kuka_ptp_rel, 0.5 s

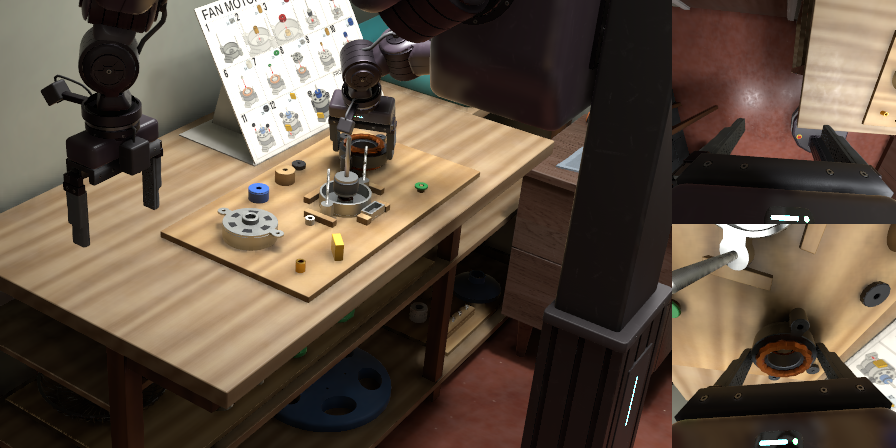R joints 10 27 -17 77 -26 -75 -72, 503 -354 44, 13 -35 -93, 93 36 -1, 90. L joints -38 127 8 115 -46 12 136, 401 369 251, 0 0 -100, 0 -100 0, 110. Torso joints 851. Base. Camera -479 1218 953, 47 -72 -50, -82 -57 6

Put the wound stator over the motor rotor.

R: PTP_REL {A1 -2.54, A2 -2.17, A3 7.09, A4 8.17, A5 -4.99, A6 -7.10, A7 -0.47}
R: GRIP(79.7)
L: PTP_REL {A1 0.30, A2 -0.22, A3 -0.26, A4 0.21, A5 -0.02, A6 -0.16, A7 -0.12}
